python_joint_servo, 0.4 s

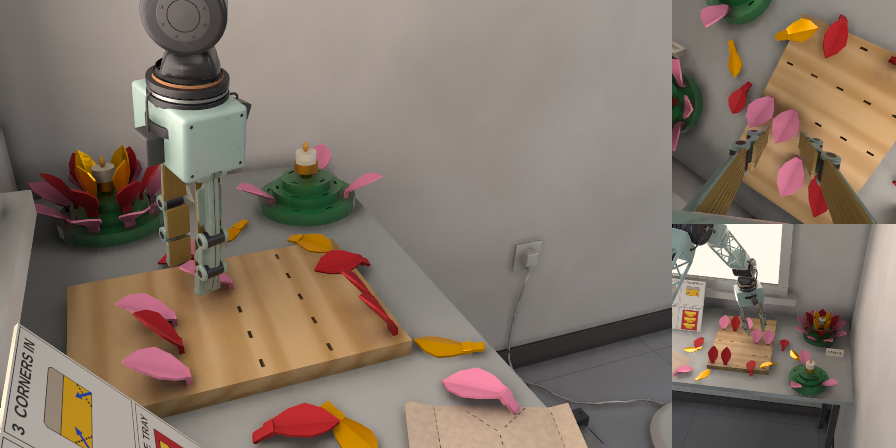R joints -18 45 92 -12 37 147, 880 237 81, 15 -8 -99, -86 48 -17, 60. Torso joints 28. Base. Camera 465 843 506, 29 -84 -46, -94 -33 0
arm.servo_j([-0.320, 0.780, 1.609, -0.209, 0.648, 2.561])
arm.gripper.move(0.060)
torso.move(0.028)
base.move(0.000, 0.000, 0.000)

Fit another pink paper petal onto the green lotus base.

arm.servo_j([-0.320, 0.780, 1.609, -0.208, 0.649, 2.561])
arm.gripper.move(0.049)
